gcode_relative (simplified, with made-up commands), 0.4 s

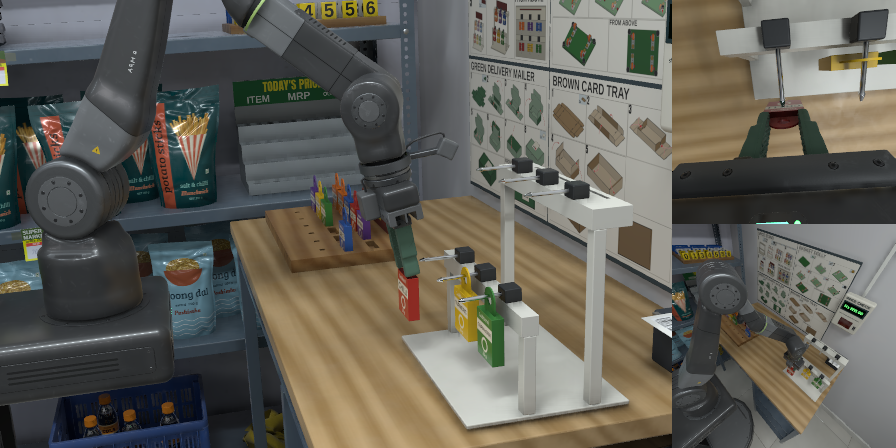R 502 -203 143, 18 0 -98, 0 -100 0, 31. Base. Camera 200 -1248 504, 19 95 -27, 98 -21 -6

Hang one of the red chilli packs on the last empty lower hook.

G91 G1 X17.5 Y0.5 Z0.0 A0.4 B0.5 C-1.0 S20.9
